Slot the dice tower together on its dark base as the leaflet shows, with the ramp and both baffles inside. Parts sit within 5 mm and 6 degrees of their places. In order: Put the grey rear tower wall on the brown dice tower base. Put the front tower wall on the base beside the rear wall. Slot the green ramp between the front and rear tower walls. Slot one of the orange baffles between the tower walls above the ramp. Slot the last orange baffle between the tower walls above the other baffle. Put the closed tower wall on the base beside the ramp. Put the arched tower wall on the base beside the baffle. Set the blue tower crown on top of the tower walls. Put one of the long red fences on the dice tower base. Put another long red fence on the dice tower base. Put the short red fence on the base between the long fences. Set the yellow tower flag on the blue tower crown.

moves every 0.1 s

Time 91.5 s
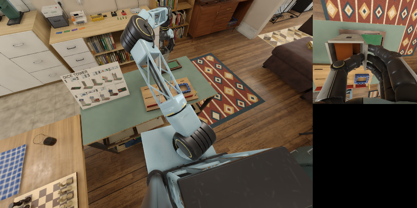C560 R526652482515599507591483537000t500489675i530512678m500512677r470512678e480565370

hold
hold
R499501501
Rt500528484r500484493
hold
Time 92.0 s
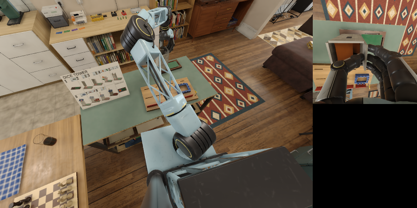C560 R526652482515599507591483537000t500489675i530512678m500512677r470511678e480565370

hold
R500503501
R501504501
R501505501
R500506501
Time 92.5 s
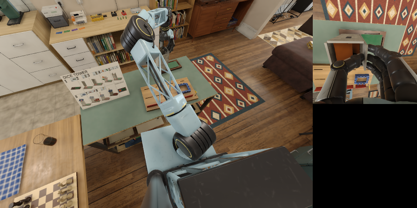C560 R526653482515599507591483537000t500489675i530512678m500512677r470511678e480565370

R500506501
R500507501
R500507501
R499507501
R499506501
